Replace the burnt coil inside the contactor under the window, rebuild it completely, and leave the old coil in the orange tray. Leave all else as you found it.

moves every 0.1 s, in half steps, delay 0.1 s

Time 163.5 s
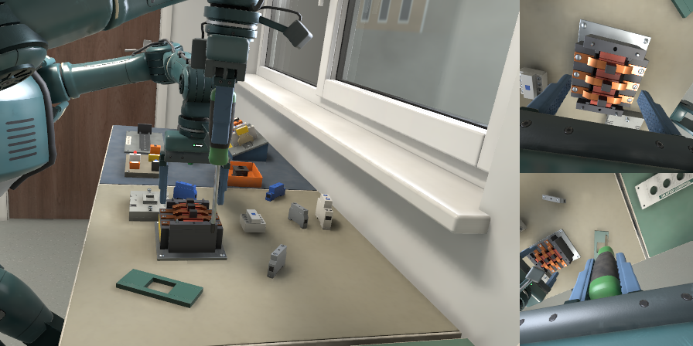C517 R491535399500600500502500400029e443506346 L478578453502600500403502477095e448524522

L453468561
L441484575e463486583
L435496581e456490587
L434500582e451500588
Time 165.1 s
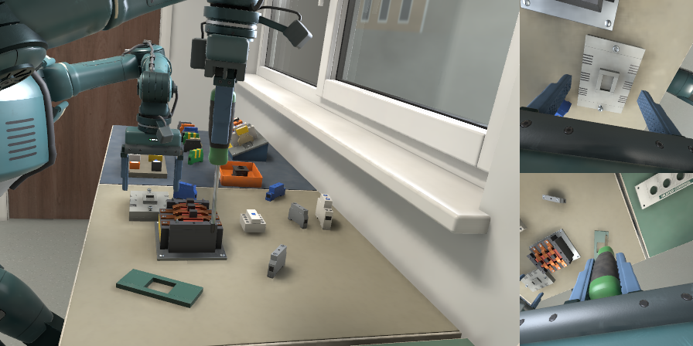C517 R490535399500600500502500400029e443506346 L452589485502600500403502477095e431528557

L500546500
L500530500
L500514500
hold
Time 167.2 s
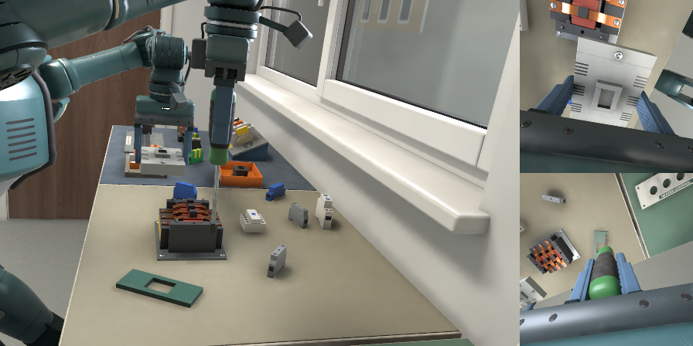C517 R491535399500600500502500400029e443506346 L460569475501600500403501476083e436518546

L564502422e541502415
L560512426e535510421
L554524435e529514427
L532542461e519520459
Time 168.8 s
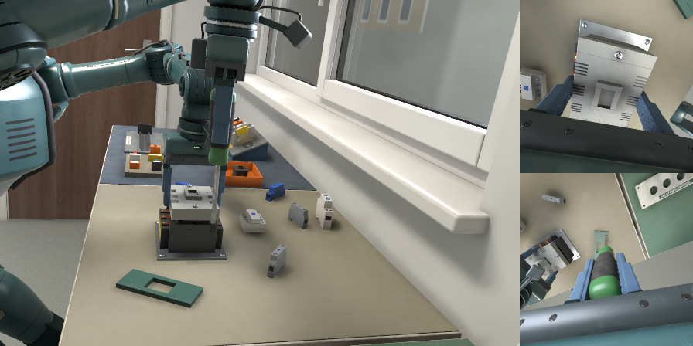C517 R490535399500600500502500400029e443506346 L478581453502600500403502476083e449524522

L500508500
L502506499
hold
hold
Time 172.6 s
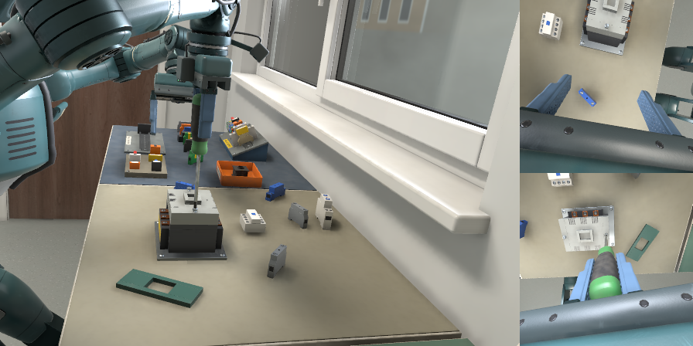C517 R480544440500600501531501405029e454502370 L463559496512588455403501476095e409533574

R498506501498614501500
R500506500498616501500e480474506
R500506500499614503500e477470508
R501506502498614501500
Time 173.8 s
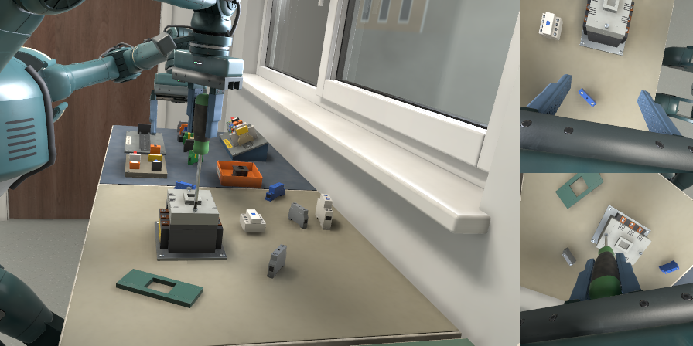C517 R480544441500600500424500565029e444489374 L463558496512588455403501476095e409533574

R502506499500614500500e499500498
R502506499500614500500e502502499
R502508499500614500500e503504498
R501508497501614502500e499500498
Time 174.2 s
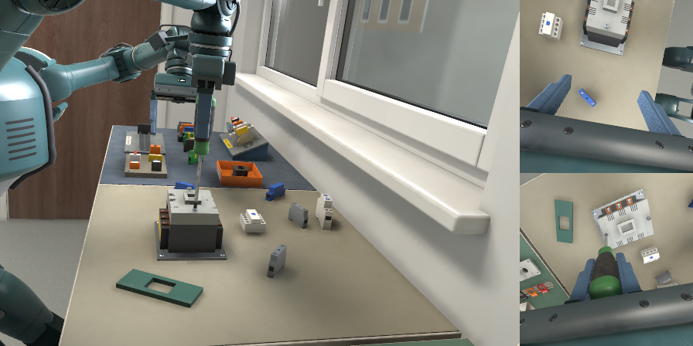C517 R480544441500600500501500600029e445489374 L463559496512588455403501476095e409533574

R502508496501614502500e501500497
R501508497498614501500e503502498
R502508499498590501500e503504498
R502508499500544500500
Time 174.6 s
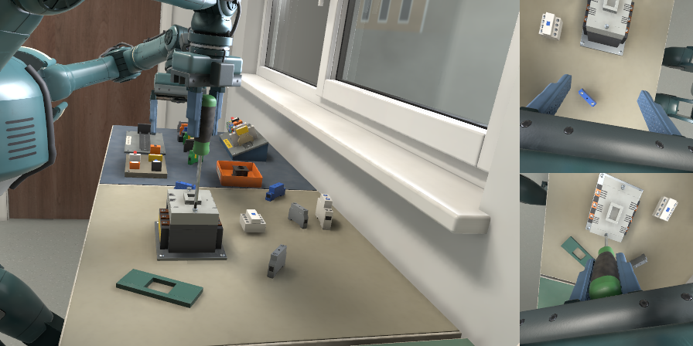C517 R480544440500600500575500567029e445489374 L463558496512588455403501476095e409533574

hold
hold
R500498500
R500490500500492500500
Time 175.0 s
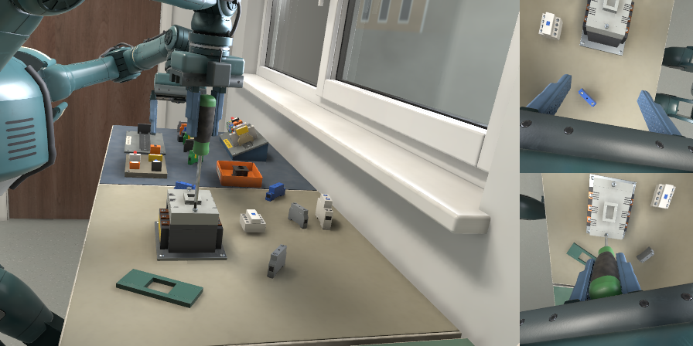C517 R480544440500600500581500558029e445490373 L463558496512588455403501476095e409533574

R501490502499452498500
R501496502499410498500e520520494
R501500502500390500500
R500498500500388500500e523526492
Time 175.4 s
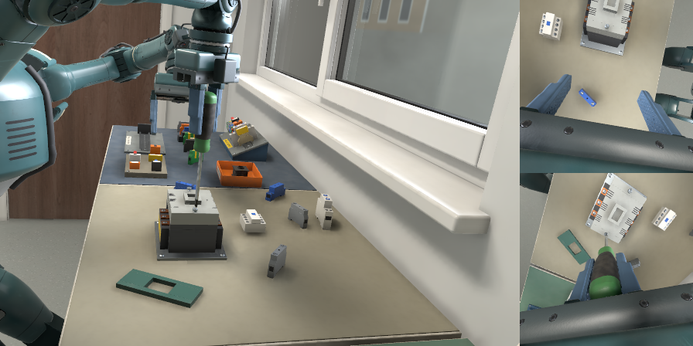C517 R480543440500600500547500589029e447492373 L463558496512588455403501476095e409533574

R500500500500388500500
R499500503500388500500e519526497
R499500503500386500500
R498500501500386500500e517524497
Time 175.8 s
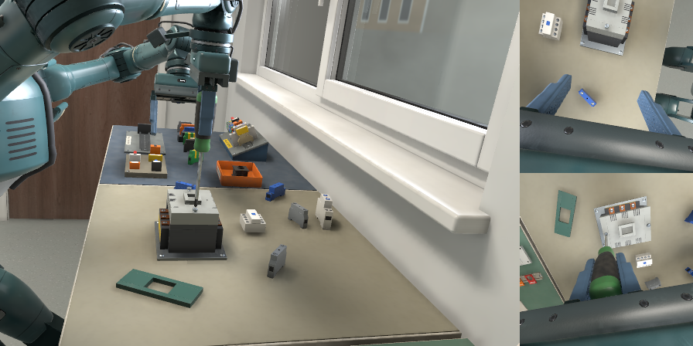C517 R480543441500600500463500593029e452498371 L463559496512588455403501476095e409533574

R499500498500388500500
R498500501500388500500
R498500501500386500500e516524499
R498500501502386499500
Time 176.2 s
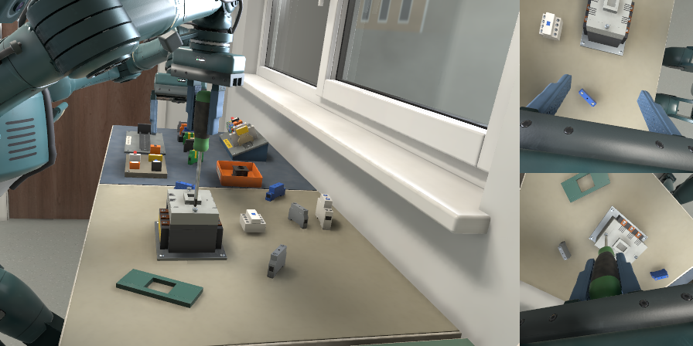C517 R480543441499600500405499532029e456504371 L463558496512588455403501476095e409533574

R497500499502386499500e512520500
R499500498499386498500
R500500500499388498500e507512500
R500500500500388500500e501502497
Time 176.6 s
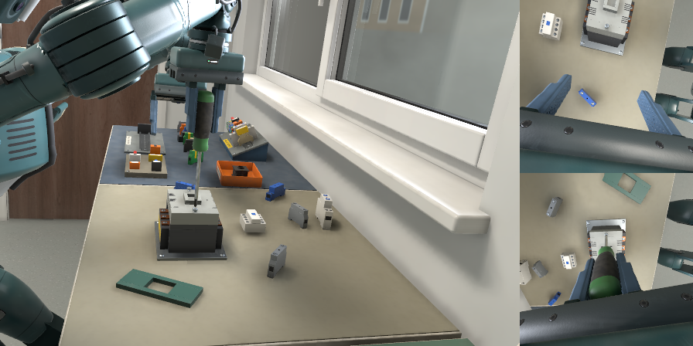C517 R480543441500600500414500449029e459509371 L463559496512588455403501476095e409533574

R499500498500386500500e498498497
R499500498500386500500e498498497
R500500500500386500500e499498498
R500498500502386499500e499498498
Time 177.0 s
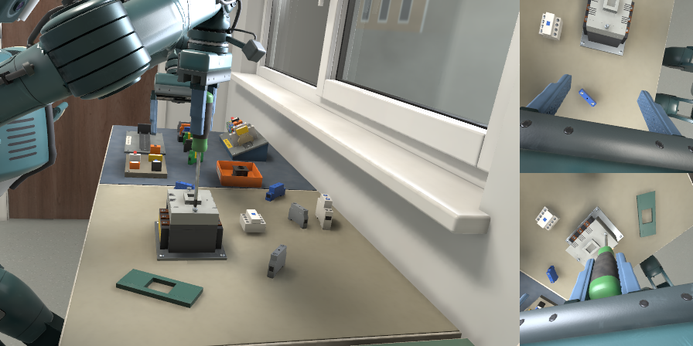C517 R480543440500600500484500401029e459509371 L463558496512588455403501476095e409533574

R502498499502386499500
R501500497500396500500e508516502
R502500499500436500500
R500498500500476500500
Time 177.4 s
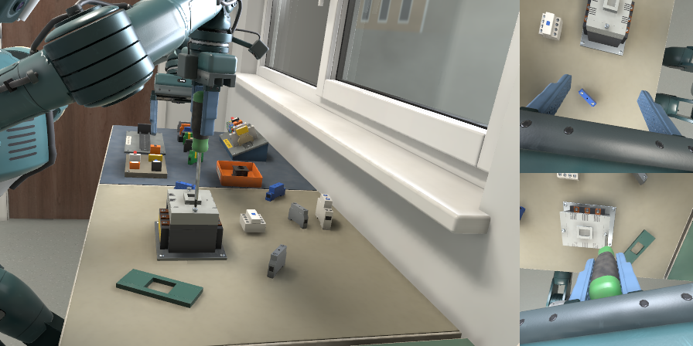C517 R480543440500600500558500419029e460511371 L463559496512588455403501476095e409533574

hold
hold
R499510503
R499516503500508500500
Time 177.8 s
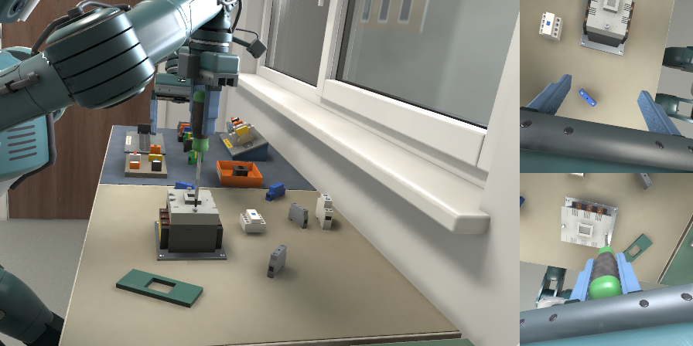C517 R480543440500600500562500422029e460511371 L463558496512588455403501476095e409533574

R500512500500548500500
R500506500500592500500e490484495
R500506500500610500500
R501506502500614500500e486476497
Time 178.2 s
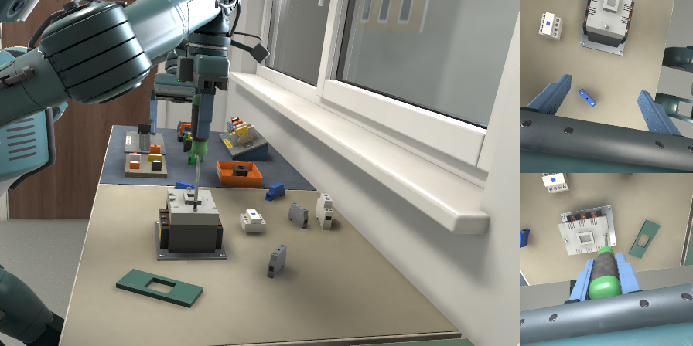C517 R480544441500600500521500402029e460510370 L463558496512588455403501476095e409533574

R501506502498614501500
R501506502498616501500e484476501
R500506500500616500500
R500506500500614500500e483476499
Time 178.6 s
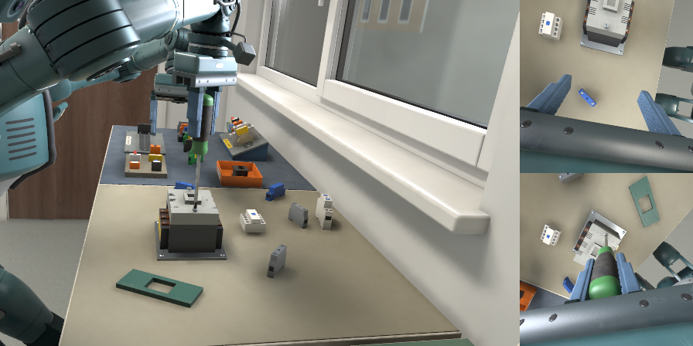C517 R480544441500600500439500421029e457505371 L463559496512588455403501476095e409533574

R501506502501614502500
R501506502499616503500e482474505
R501506502499614503500
R501506502501614502500e480474506
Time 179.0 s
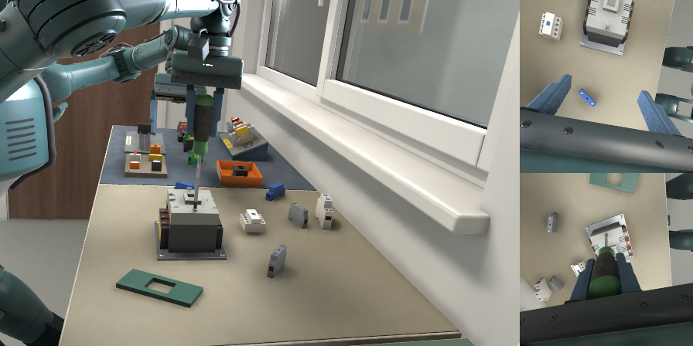C517 R480544441500600500400500495029e453499371 L463559496512588455403501476095e409533574

R500506500501614502500
R501506502501616502500e479472508
R501506502501614502500
R501506502501614502500e477472512
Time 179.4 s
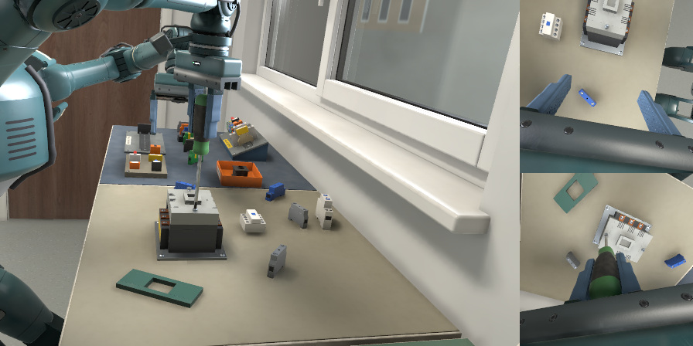C517 R480544441500600500432500573029e448493372 L463558496512588455403501476095e409533574

R500506500501616502500e484484508
R500506500501616502500e492494503
R502506499501614502500e497498499
R502506499501616502500e503502498
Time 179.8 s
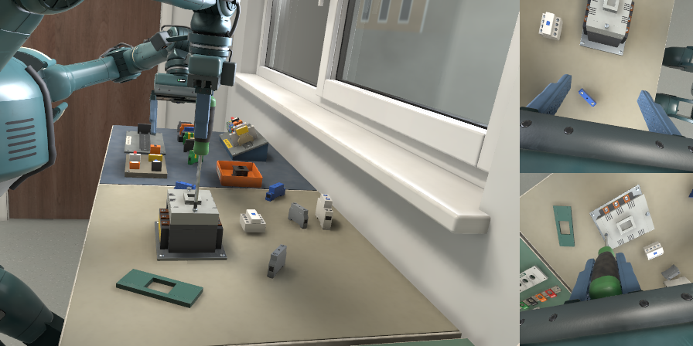C517 R480544441500600500511500599029e444489374 L463559496512588455403501476095e409533574

R500506500500616500500e502504496
R500504500500606500500
R502498499501566502500e497498499
R502490499500516500500
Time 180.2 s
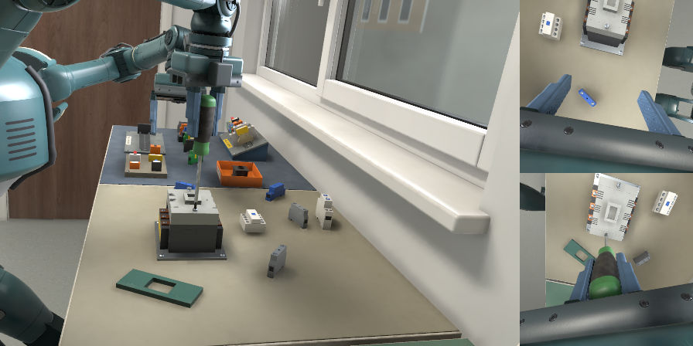C517 R480544440500600500579500562029e444489374 L463559496512588455403501476095e409533574

R500490500502458499500
R498494501502410499500
R501500502500390500500e523526492
R501500502500388500500
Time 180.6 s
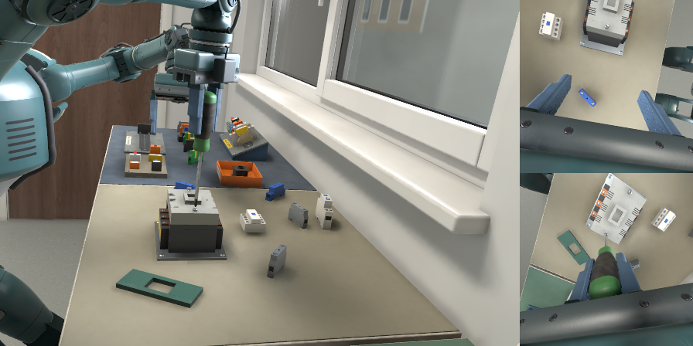C517 R480543441500600500546500589029e447492373 L463558496512588455403501476095e409533574

R498498501500388500500e522524493
R500500500500388500500e514516496
R498502501499386498500
R498500501499386498500e517522497
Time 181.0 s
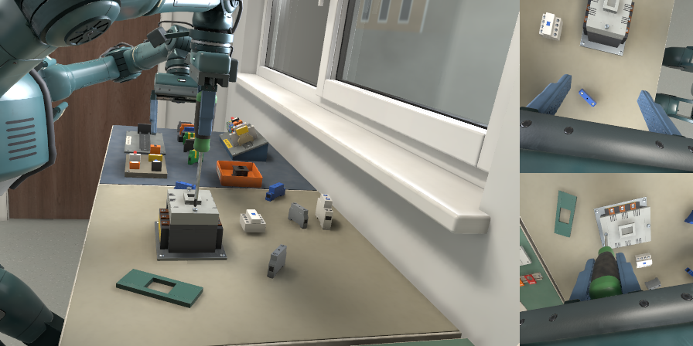C517 R480543441499600500463500593029e451496372 L463558496512588455403501476095e409533574

R498500501500388500500
R498500501500388500500e517524497
R500500500500388500500
R499500498500386500500e514524496
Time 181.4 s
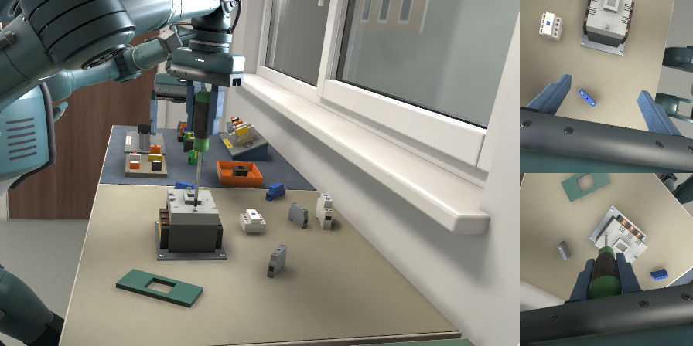C517 R480543441500600500405500532029e455502371 L463559496512588455403501476095e409533574

R500500500500386500500
R498498501500388500500e513522501
R500500500500388500500
R499500498502386499500e509516499
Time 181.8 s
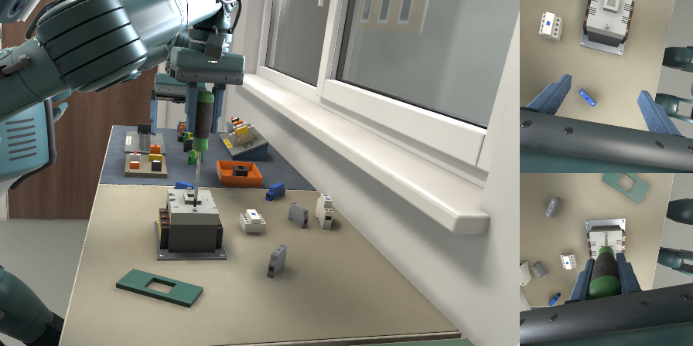C517 R480543441499600500414499449029e458507371 L463559496512588455403501476095e409533574

R499500498502386499500e501500497
R500500500500386500500e499498498
R500500500499386498500e498498501
R500500500500386500500e502504499
